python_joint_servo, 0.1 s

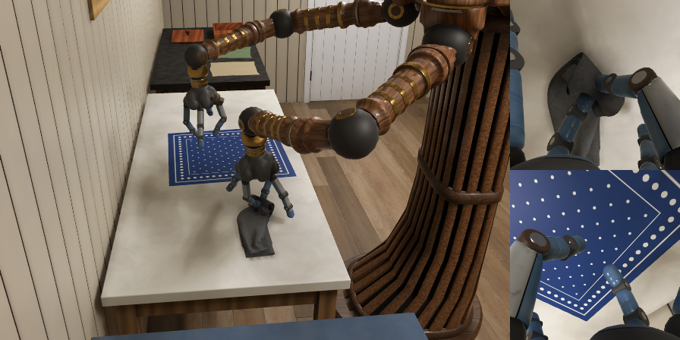R joints 31 78 -93 78 83 -87 49, 765 -153 918, -9 0 -100, 100 -4 -9, 40, tips 0 -29 179, 146 0 157, 0 30 179, -146 0 157. L joints 53 78 -110 112 77 -73 113, 573 202 842, -7 -10 -99, -61 -78 12, 6, tips 0 14 176, 124 0 174, -1 -12 175, -115 0 177. Torso joints 365. Base. Camera 588 1584 1689, 0 -88 -47, -100 0 0
right.servo_j([0.540, 1.369, -1.627, 1.356, 1.447, -1.526, 0.862])
right.gripper.move(0.040)
right.move_thumb(0.000, -0.029, 0.179)
right.move_index(0.146, 0.000, 0.157)
right.move_middle(0.000, 0.030, 0.179)
right.move_ring(-0.146, 0.000, 0.157)
left.servo_j([0.929, 1.361, -1.921, 1.948, 1.348, -1.276, 1.972])
left.gripper.move(0.006)
left.move_thumb(0.000, 0.014, 0.176)
left.move_index(0.124, 0.000, 0.174)
left.move_middle(-0.001, -0.012, 0.175)
left.move_ring(-0.115, 0.000, 0.177)
torso.move(0.365)
base.move(0.000, 0.000, 0.000)

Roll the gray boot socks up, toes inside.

right.servo_j([0.540, 1.370, -1.626, 1.357, 1.448, -1.527, 0.863])
left.servo_j([0.864, 1.391, -1.981, 2.018, 1.186, -1.304, 2.121])
left.gripper.move(0.000)
left.move_thumb(0.000, 0.011, 0.175)
left.move_index(0.129, 0.000, 0.171)
left.move_middle(0.000, -0.008, 0.173)
left.move_ring(-0.116, 0.000, 0.177)
torso.move(0.364)
